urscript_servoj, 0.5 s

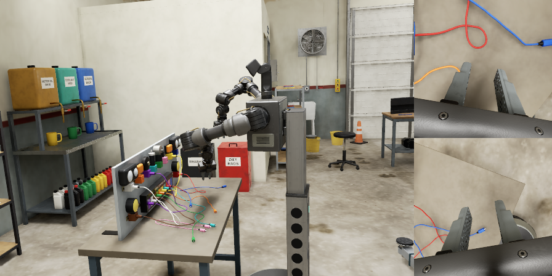R joints 129 49 -135 125 -74 0 27, 461 -415 1132, 17 -21 -96, -77 -64 1, 33. L joints 74 3 -102 94 -53 -29 -64, 472 -87 920, 23 -38 -90, -81 -58 3, 33. Torso joints 857. Base. Camera -303 2064 1584, 33 -93 -17, -95 -32 -5
servoj([2.2586, 0.8633, -2.3476, 2.1757, -1.2847, -0.0068, 0.4797]) # right
rq_move(178) # right
servoj([1.2842, 0.0565, -1.7826, 1.6418, -0.9189, -0.5148, -1.1121]) # left
rq_move(178) # left
set_torso([0.857])
set_base([0.000, 0.000, 0.0000])

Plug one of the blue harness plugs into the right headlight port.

servoj([2.0512, 0.6643, -2.3180, 2.2117, -1.1922, 0.0129, 1.1581]) # right
servoj([1.3975, 0.3207, -1.7719, 2.0200, -1.1921, -0.5702, -0.5114]) # left
set_base([0.000, 0.000, -0.0005])
